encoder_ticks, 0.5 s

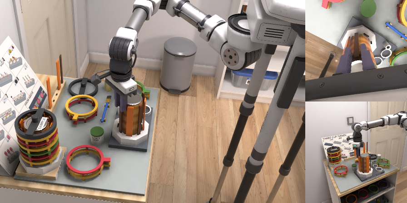R joints 41 103 -90 122 -78 84 35, 615 146 190, -2 0 -100, 72 -69 -1, 20. Torso joints 668. Base. Camera 470 1077 1005, 3 -77 -64, -99 -11 8
2511,3215,1028,3442,1157,3002,2447,20,668,0,0,2048

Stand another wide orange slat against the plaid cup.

2521,3247,1073,3373,1209,3041,2433,31,668,0,0,2048
